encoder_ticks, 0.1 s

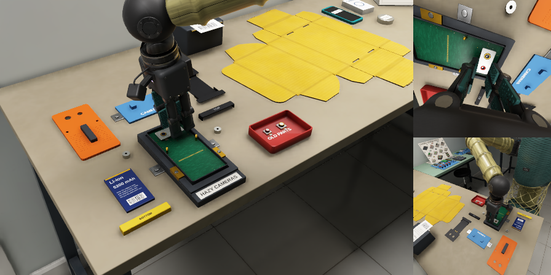R joints 115 10 60 85 -67 -78 -33, 790 70 46, 3 -17 -99, 99 13 0, 25. Torso joints 470. Base. Camera 205 328 536, 67 -37 -64, -48 -88 1
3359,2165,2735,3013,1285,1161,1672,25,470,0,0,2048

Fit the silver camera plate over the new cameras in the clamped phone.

3358,2164,2735,3012,1285,1161,1672,35,470,0,0,2048
